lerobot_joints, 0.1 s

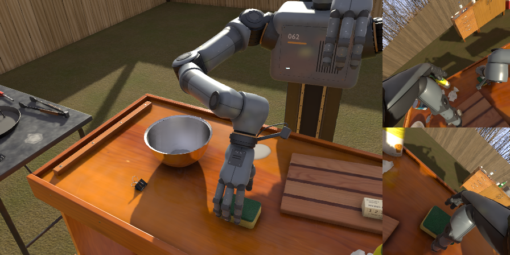R joints 66 42 -50 79 -133 76 -131, 675 -72 51, 0 1 -100, 100 -6 0, 94, tips 17 -9 123, 29 101 125, 6 102 125, -17 101 121. L joints 105 62 -55 107 87 -100 68, 536 80 394, 0 0 -100, -100 0 0, 96, tips 17 13 122, 29 -106 123, 6 -107 125, -18 -107 121. Torso joints 617. Camera 1245 103 670, -74 -38 -56, -41 91 -7
{"right_j1.pos": 66.5, "right_j2.pos": 42.1, "right_j3.pos": -49.9, "right_j4.pos": 79.2, "right_j5.pos": -132.6, "right_j6.pos": 75.8, "right_j7.pos": -131.1, "right_grip.pos": 98, "right_thumb_x.pos": 17.0, "right_thumb_y.pos": -8.7, "right_thumb_z.pos": 123.0, "right_index_x.pos": 28.6, "right_index_y.pos": 101.5, "right_index_z.pos": 124.7, "right_middle_x.pos": 5.6, "right_middle_y.pos": 101.9, "right_middle_z.pos": 124.5, "right_ring_x.pos": -17.5, "right_ring_y.pos": 101.4, "right_ring_z.pos": 121.1, "left_j1.pos": 105.5, "left_j2.pos": 62.4, "left_j3.pos": -55.0, "left_j4.pos": 107.1, "left_j5.pos": 87.3, "left_j6.pos": -100.4, "left_j7.pos": 67.7, "left_grip.pos": 100, "left_thumb_x.pos": 16.9, "left_thumb_y.pos": 12.6, "left_thumb_z.pos": 122.0, "left_index_x.pos": 29.1, "left_index_y.pos": -106.0, "left_index_z.pos": 123.5, "left_middle_x.pos": 5.6, "left_middle_y.pos": -106.9, "left_middle_z.pos": 124.6, "left_ring_x.pos": -18.0, "left_ring_y.pos": -107.0, "left_ring_z.pos": 121.0, "t1.pos": 617.3}

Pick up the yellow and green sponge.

{"right_j1.pos": 64.7, "right_j2.pos": 41.7, "right_j3.pos": -50.6, "right_j4.pos": 79.2, "right_j5.pos": -134.0, "right_j6.pos": 73.8, "right_j7.pos": -130.5, "right_grip.pos": 87, "right_thumb_x.pos": 17.0, "right_thumb_y.pos": 2.6, "right_thumb_z.pos": 125.0, "right_index_x.pos": 28.6, "right_index_y.pos": 96.1, "right_index_z.pos": 125.7, "right_middle_x.pos": 5.6, "right_middle_y.pos": 100.0, "right_middle_z.pos": 124.6, "right_ring_x.pos": -17.7, "right_ring_y.pos": 98.3, "right_ring_z.pos": 121.2, "left_j1.pos": 105.3, "left_j2.pos": 62.6, "left_j3.pos": -55.0, "left_j4.pos": 107.4, "left_j5.pos": 87.3, "left_j6.pos": -100.3, "left_j7.pos": 67.9, "left_grip.pos": 100, "left_thumb_x.pos": 16.9, "left_thumb_y.pos": 12.6, "left_thumb_z.pos": 122.0, "left_index_x.pos": 29.1, "left_index_y.pos": -106.0, "left_index_z.pos": 123.5, "left_middle_x.pos": 5.6, "left_middle_y.pos": -106.9, "left_middle_z.pos": 124.6, "left_ring_x.pos": -18.0, "left_ring_y.pos": -107.0, "left_ring_z.pos": 121.0, "t1.pos": 619.0}
